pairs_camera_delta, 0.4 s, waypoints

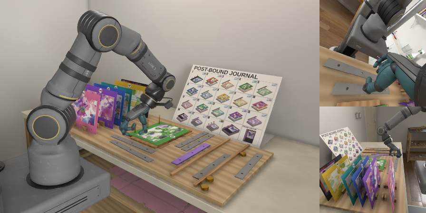R -89 101 919, -5 96 28, -93 6 -37, 20, tips 14 17 90, 14 62 91, 5 37 62. Base. Camera 1254, 5 -96 -28

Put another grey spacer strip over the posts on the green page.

position x=-15 y=+25 z=+2 rotation rx=+0.8 ry=-21.8 rz=-6.1 grip=+1 thumb thumb_x=+0 thumb_y=+0 thumb_z=+0 index index_x=+0 index_y=+0 index_z=+0 middle middle_x=+0 middle_y=+0 middle_z=+0 | base forward=+0 left=+0 turn_left=+0.0
